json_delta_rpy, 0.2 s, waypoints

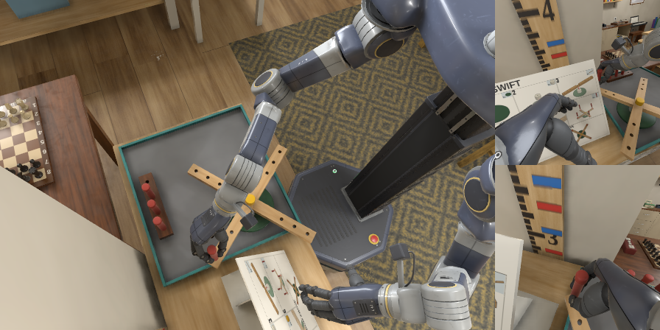R 626 60 126, 3 49 -87, 100 -6 0, 10, tips 15 34 124, 24 58 125, 6 60 125, -10 43 56, -22 42 51. L 419 222 209, 0 -47 -88, -100 0 0, 96, tips 15 12 123, 21 -106 124, 4 -106 125, -13 -107 122, -28 -104 102. Base. Camera 634 192 985, -19 -34 -92, -91 40 4

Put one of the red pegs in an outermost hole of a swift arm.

{"right": {"position": {"x": -0.6, "y": 0.6, "z": -2.7}, "rotation": {"roll": -2.0, "pitch": -0.6, "yaw": 0.0}, "grip": 0.00, "thumb": {"thumb_x": 0.5, "thumb_y": 15.0, "thumb_z": -5.0}, "index": {"index_x": -1.6, "index_y": -7.4, "index_z": -2.7}, "middle": {"middle_x": 0.4, "middle_y": -7.5, "middle_z": -3.8}, "ring": {"ring_x": -0.2, "ring_y": 0.3, "ring_z": -0.2}, "little": {"little_x": 0.4, "little_y": 0.0, "little_z": 0.0}}, "left": {"position": {"x": -0.1, "y": -0.1, "z": 0.1}}, "base": {"forward": -0.2, "left": -0.3, "turn_left": 0.0}}
